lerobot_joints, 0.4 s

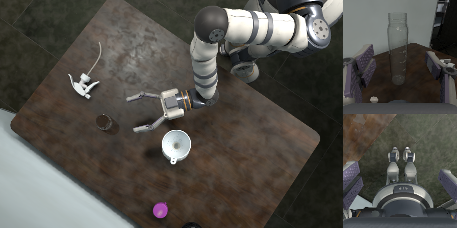R joints 156 9 92 85 -43 -101 82, 281 17 343, 0 0 -100, 0 -100 0, 120. L joints 134 -10 -27 121 0 89 29, 543 336 140, 99 9 -4, 9 -100 0, 84. Torso joints 402. Camera 464 515 1252, -3 -14 -99, -99 16 0
{"right_j1.pos": 156.2, "right_j2.pos": 9.0, "right_j3.pos": 91.9, "right_j4.pos": 85.4, "right_j5.pos": -42.7, "right_j6.pos": -101.3, "right_j7.pos": 82.3, "right_grip.pos": 100, "left_j1.pos": 134.0, "left_j2.pos": -9.6, "left_j3.pos": -27.3, "left_j4.pos": 121.1, "left_j5.pos": -0.3, "left_j6.pos": 89.1, "left_j7.pos": 28.7, "left_grip.pos": 70, "t1.pos": 401.5}

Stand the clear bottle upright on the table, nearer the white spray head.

{"done": true}
